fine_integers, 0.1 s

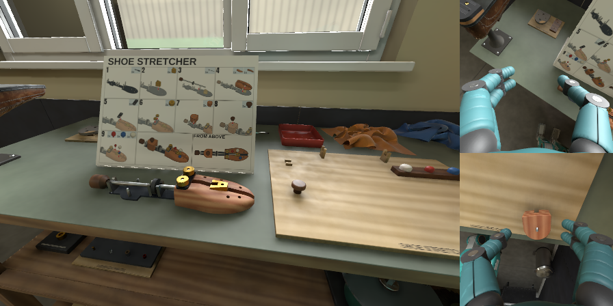R 345 -467 97, -1 1 -100, -5 -100 -1, 82, tips 0 -50 145, 12 48 147, -12 49 147. L 506 349 259, 60 16 -78, 26 -97 0, 69, tips 0 44 145, 12 -43 147, -12 -43 147. Base. Head -7 28. Camera 197 -11 254, 88 -11 -46, -12 -99 0
34469,-46725,9699,-31321,842,118,8176,0,-5017,14532,1152,4832,14685,-1151,4906,14703,50636,34899,25936,-28675,-3752,-9959,6936,0,4391,14547,1151,-4258,14671,-1152,-4252,14664,0,0,0,-1214,4804

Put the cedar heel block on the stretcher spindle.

34246,-46901,8799,-31344,858,131,8193,0,-4962,14602,1152,4865,14684,-1151,4941,14702,50662,34877,25912,-28674,-3754,-9952,6969,0,4388,14547,1151,-4267,14671,-1151,-4287,14666,0,0,0,-1203,4803
